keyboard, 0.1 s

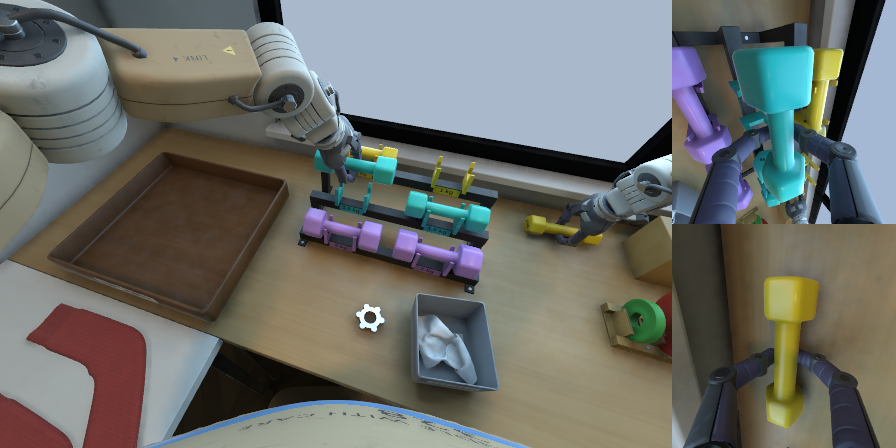R 573 574 422, 10 94 33, -26 34 -90, 16, tips 0 -15 145, 0 18 146. L 41 397 467, 36 82 44, 26 -54 80, 14, tips 0 14 146, 0 -17 146. Base. Head 0 52. Camera 597, 0 79 61, 100 0 0

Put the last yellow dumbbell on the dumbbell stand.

R> r1 x15 L> x14
